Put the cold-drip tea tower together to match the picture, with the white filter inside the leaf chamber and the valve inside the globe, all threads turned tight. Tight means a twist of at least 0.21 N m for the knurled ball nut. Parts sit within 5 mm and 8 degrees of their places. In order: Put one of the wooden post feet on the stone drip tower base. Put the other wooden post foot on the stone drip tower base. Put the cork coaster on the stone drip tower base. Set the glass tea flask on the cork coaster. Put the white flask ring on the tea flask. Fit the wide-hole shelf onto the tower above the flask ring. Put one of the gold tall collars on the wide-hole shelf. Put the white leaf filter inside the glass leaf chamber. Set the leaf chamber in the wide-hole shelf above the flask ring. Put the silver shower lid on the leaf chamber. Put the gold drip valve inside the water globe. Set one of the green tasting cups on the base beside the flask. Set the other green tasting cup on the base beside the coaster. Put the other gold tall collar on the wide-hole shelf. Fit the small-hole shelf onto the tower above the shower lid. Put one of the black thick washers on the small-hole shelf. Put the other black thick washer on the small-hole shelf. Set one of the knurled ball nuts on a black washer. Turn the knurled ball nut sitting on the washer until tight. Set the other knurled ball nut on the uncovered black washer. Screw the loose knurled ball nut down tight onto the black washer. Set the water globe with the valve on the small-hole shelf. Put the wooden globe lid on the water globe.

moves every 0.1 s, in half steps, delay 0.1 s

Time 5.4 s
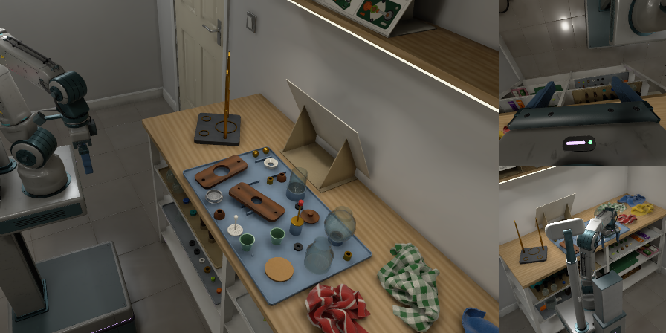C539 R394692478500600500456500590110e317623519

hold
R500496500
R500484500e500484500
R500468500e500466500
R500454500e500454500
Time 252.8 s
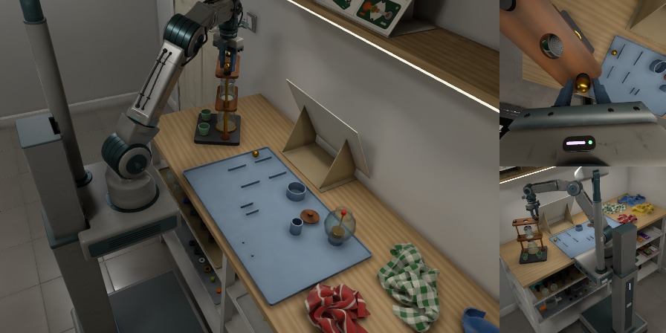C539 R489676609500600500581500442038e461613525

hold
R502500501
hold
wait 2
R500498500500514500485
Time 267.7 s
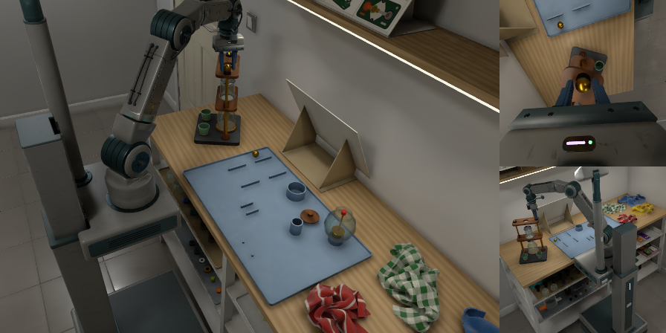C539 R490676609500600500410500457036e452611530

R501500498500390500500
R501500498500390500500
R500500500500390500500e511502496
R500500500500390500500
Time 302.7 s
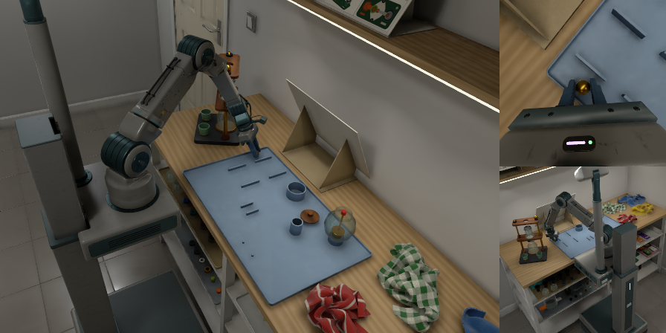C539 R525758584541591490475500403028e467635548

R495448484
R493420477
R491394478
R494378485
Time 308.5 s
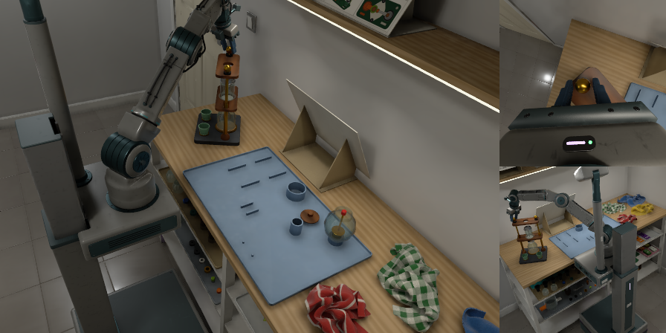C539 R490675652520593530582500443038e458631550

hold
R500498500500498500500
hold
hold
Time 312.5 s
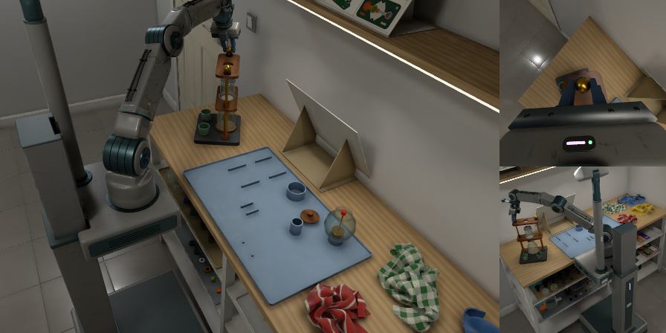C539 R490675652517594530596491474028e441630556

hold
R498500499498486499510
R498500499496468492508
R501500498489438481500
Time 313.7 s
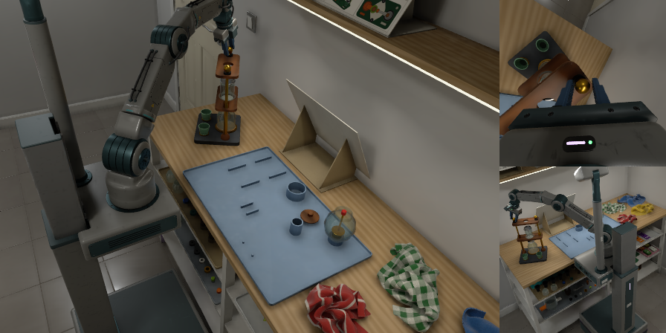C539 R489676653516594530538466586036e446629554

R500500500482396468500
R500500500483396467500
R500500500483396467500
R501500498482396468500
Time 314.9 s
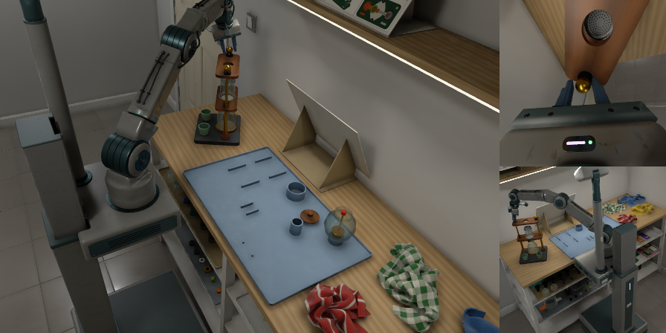C539 R490676652516594530409526467036e453629551

R500500500480396467500
R500502500480396467500
R500500500483396467500
R501500498483396467500
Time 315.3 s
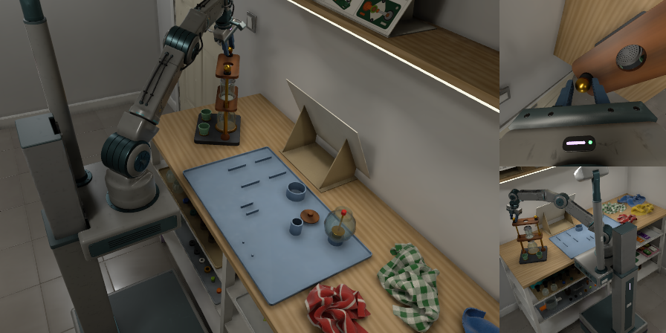C539 R489676653516594530464534413036e455630551

R501498498483396467500
R500500500482396468500
R500500500482396468500
R501500498482398468500
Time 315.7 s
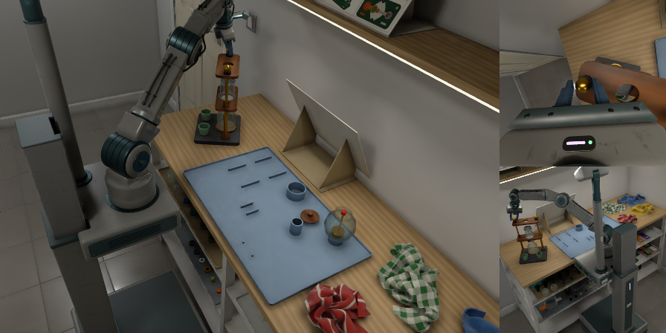C539 R489676652516594531540522411036e458631550

R501500498483404469500
R500500500490436480500
R500500500496474492500
R500498500
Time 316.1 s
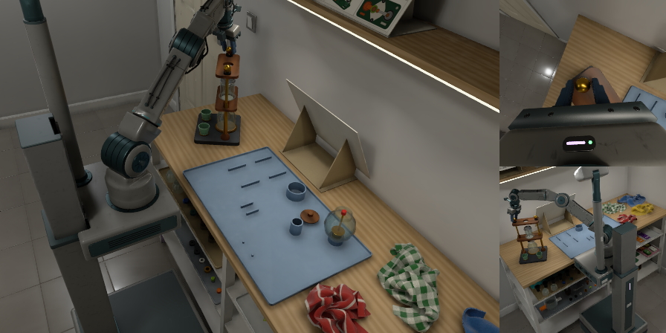C539 R490676652516594530587501451036e460632549

hold
R500500500500504500488
R500500500502514504500
R500500500505530509500
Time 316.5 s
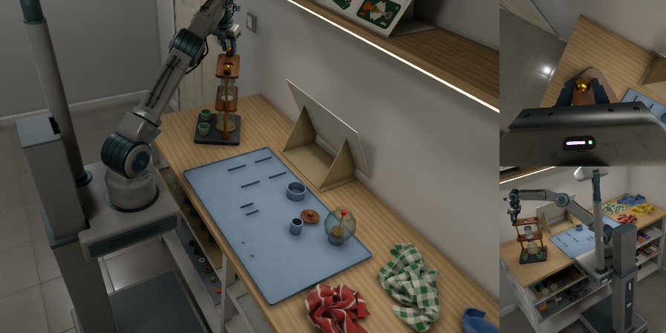C539 R490676652516594530588500452031e460632550

R500500500513560520500
R500500500516588528500
R500498500518602532494
R500500500517604533500
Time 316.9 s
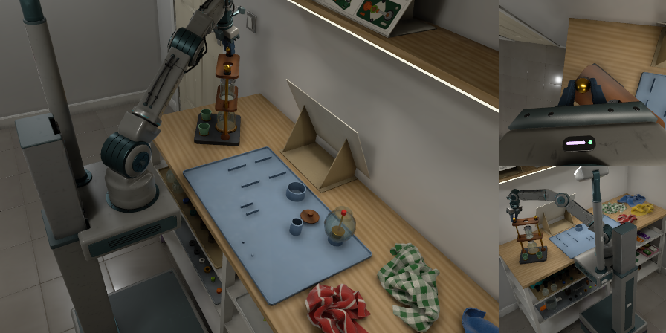C539 R490676652516594531562514423029e459631549

R500498500520604533500
R500498500522604534500
R500498500520604533500
R500496500520604533500
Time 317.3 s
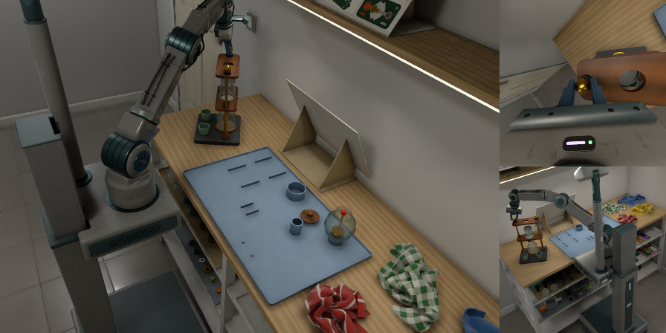C539 R490676652516594530489532406029e456631551

R500496500518606532500
R500496500518606532500
R500496500518604532500
R500498500520604533500
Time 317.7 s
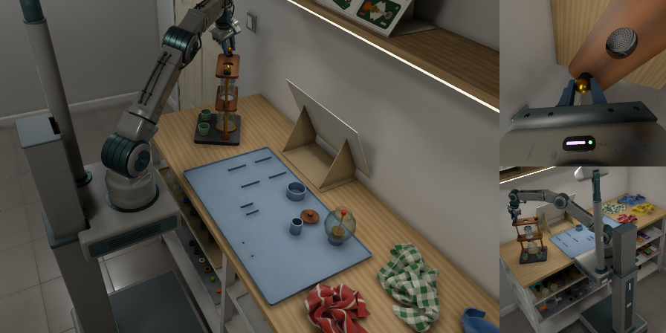C539 R490676652516594529422531445029e454630551

R500498500520604533500
R500498500518604532500
R500498500518604532500
R500500500519604535500
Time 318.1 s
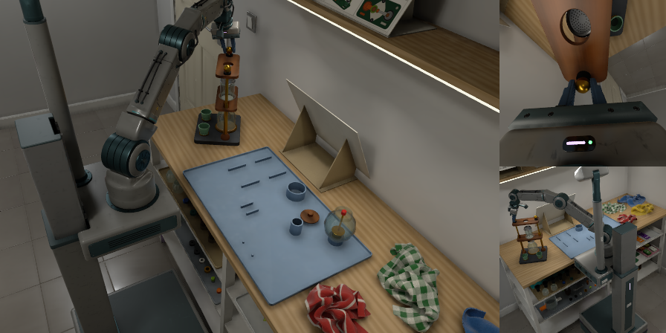C539 R490676652517594530402512516028e451629552

R500502500520604536500
R500502500519604535500
R499500502519604535500
R500502500519604535500
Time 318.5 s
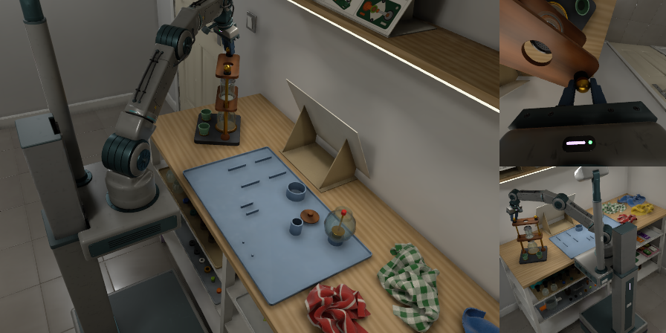C539 R490676652516594530439486578028e449629553

R500500500520604533500
R500500500520604533500
R500498500520606533500
R500498500520606533500
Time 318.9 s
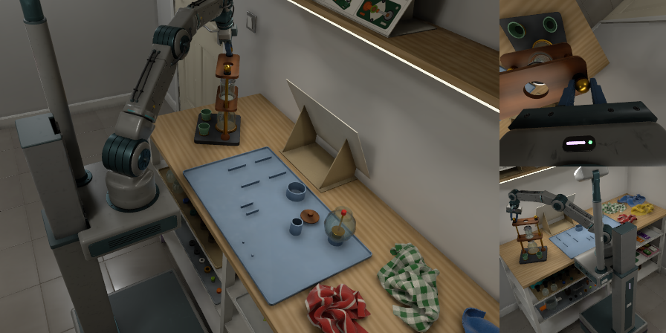C539 R490676652516594529513469594028e447630554

R498498499518604532500
R498498499518604532500
R498498499518604532500
R500498500518604532500
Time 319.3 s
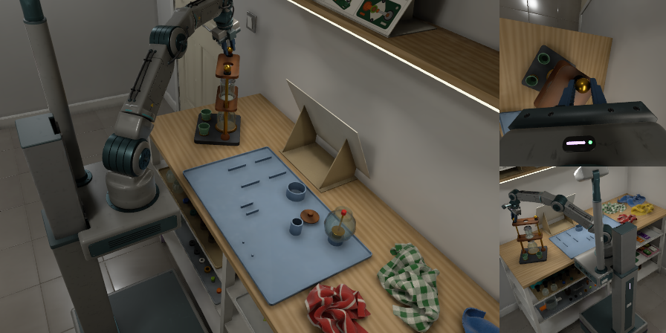C539 R490676652516594530579470554028e444630555

R500498500518604532500
R500500500518598532500
R498500499511564521500
R498500499
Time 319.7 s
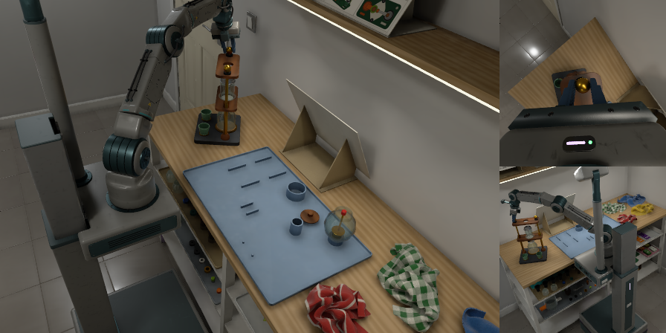C539 R490676652517594530598488483028e442630556

hold
R498500499500500503500
R498500499500498503510
R498500499498486499508
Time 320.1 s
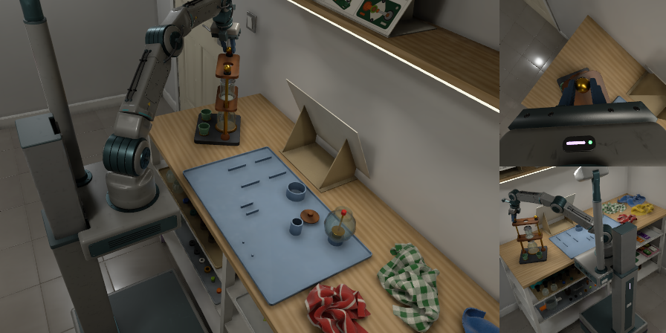C539 R490676652517594530596492472028e441630556

R500500500496468492500
R501500498489440481500
R500500500485414473500
R500500500482398468500
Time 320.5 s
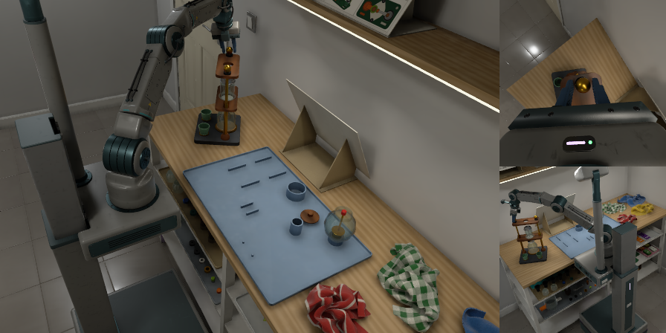C539 R490676652516594530598482503036e442630556

R501498498483396467500
R501500498482396468500
R500498500482396468500
R500500500482396468500
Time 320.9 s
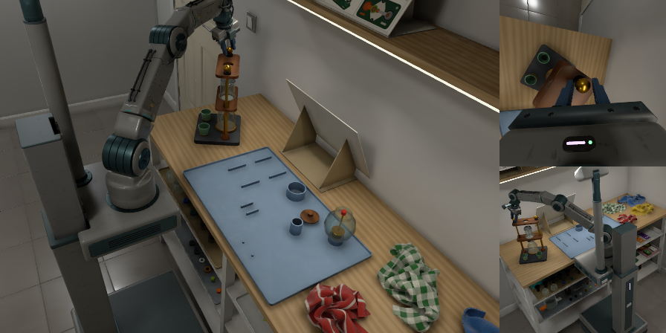C539 R489676652516594530564467570036e445630555

R500500500483396467500
R501500498483396467500
R500500500482396468500
R500500500482396468500
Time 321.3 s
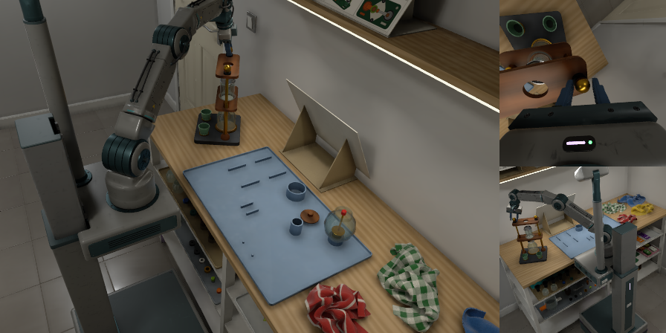C539 R490676652516594530491471595036e447629553

R501500498482396468500
R500500497483396467500
R500500500483396467500
R500500500481396465500
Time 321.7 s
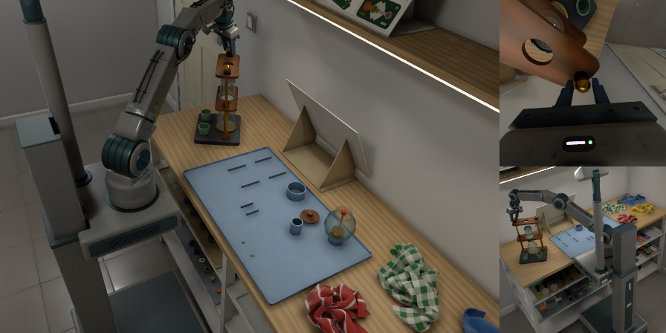C539 R490676652516594530424492564036e450629552

R500500500480396467500
R500500500482396468500
R500500500482396468500
R501500498483396467500
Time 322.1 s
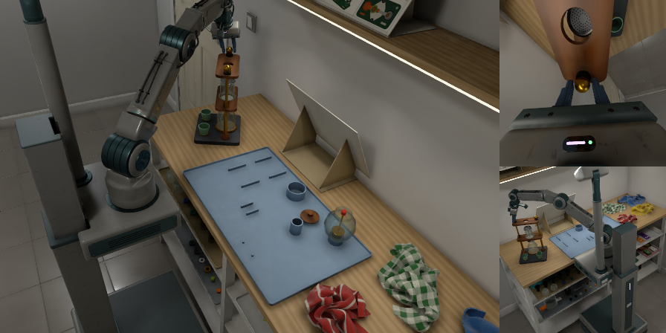C539 R490676653516594530402518495036e452630552

R500500500483396467500
R500498500483396467500
R501500498482396468500
R501500498482396468500
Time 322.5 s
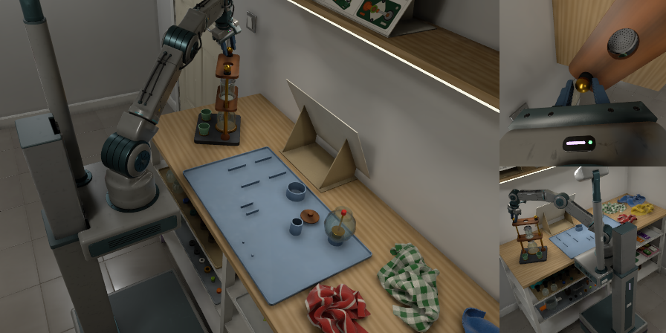C539 R490676653516594530438534429036e454630551

R501500498483396467500
R500498500483396467500
R500498500483396467500
R500500500483396467500
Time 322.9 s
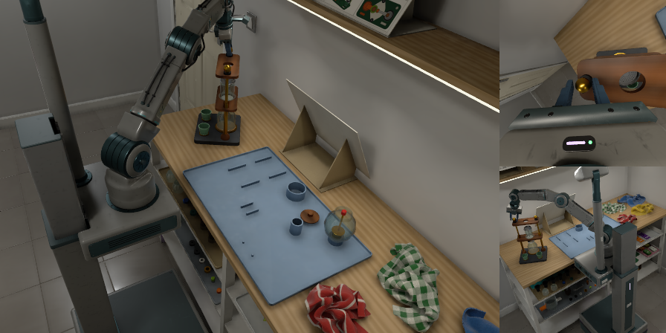C539 R490676652516594530511529405036e457630550

R500502500482396468500
R500500500480396467500
R500500500483402469500
R500500500490438480500
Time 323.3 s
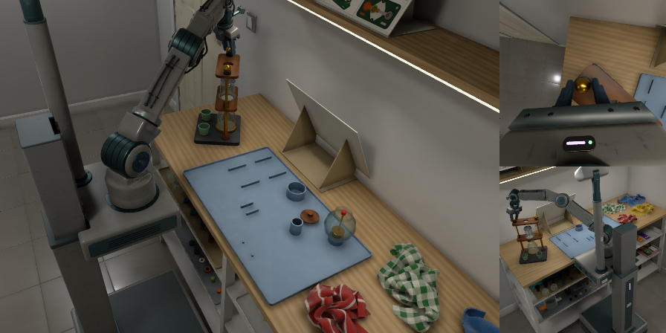C539 R490676653516594530577507437036e459632550

R500498497496476492500
hold
hold
R500500500504514505488
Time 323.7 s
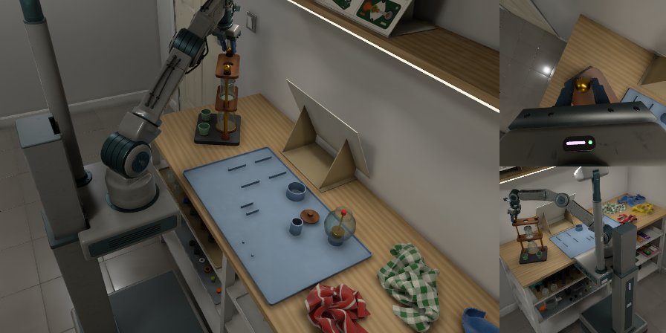C539 R489676652516594530588500453036e460632549

R501500498505532509500
R500500500511562519500
R500500500515588527500
R500500500518600532494
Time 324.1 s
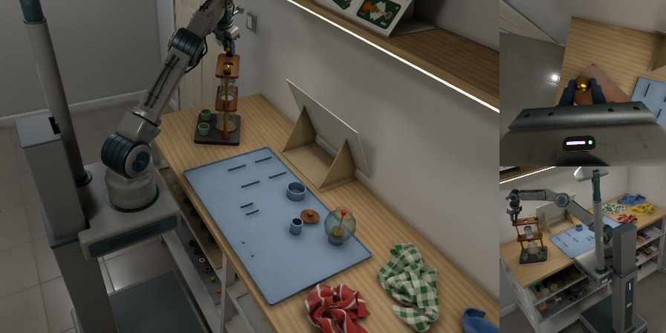C539 R490676652516594530569511428029e459631550

R500500500519604535500
R500500500520604533500
R500498500520604533500
R500498500520604533500
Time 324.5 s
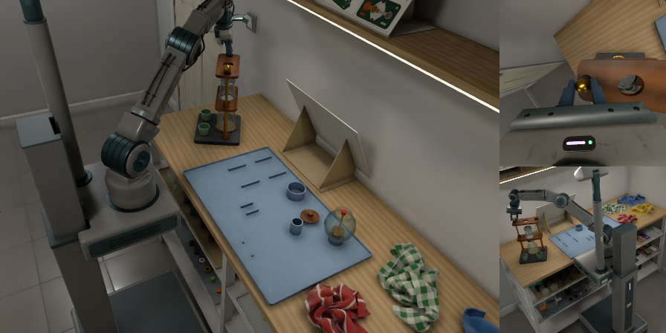C539 R490676652517594529499530405029e457631550

R500498500520606533500
R500496500521606531500
R500496500518604532500
R500496500518604532500
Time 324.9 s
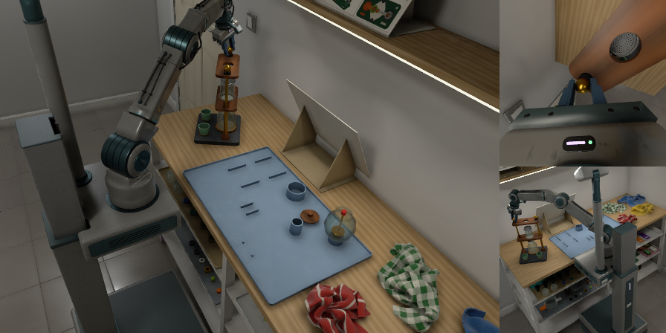C539 R490676652517594530429533438029e454630551

R500498500518604532500
R500498500520604533500
R500500500520604533500
R500500500519604535500
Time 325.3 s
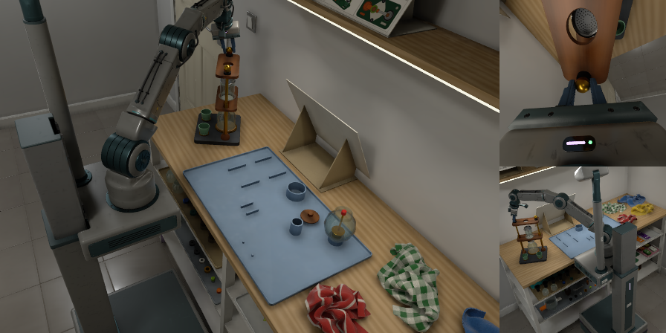C539 R490676652517594530401515507028e452629552

R500500500519604535500
R500500500519604535500
R500500500519604535500
R500500500519604535500
